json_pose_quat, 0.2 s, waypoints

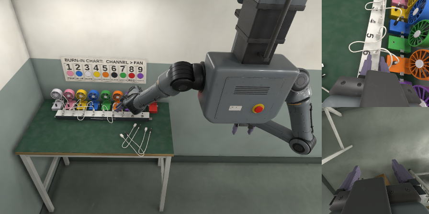R 219 -235 126, 0 0 -100, 0 -100 0, 94. L 498 580 79, 3 66 -75, 100 -3 1, 24. Base. Camera -762 420 1133, 77 -9 -63, -7 -100 7
{"right": {"position": [0.219, -0.235, 0.126], "rotation": [0.000, -1.000, 0.000, -0.001], "gripper": 0.094}, "left": {"position": [0.498, 0.580, 0.079], "rotation": [0.244, -0.671, -0.652, -0.256], "gripper": 0.024}, "base": [0.000, 0.000, 0.000]}

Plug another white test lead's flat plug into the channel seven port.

{"right": {"position": [0.219, -0.234, 0.126]}, "left": {"position": [0.497, 0.562, 0.117], "rotation": [0.245, -0.670, -0.653, -0.255]}}
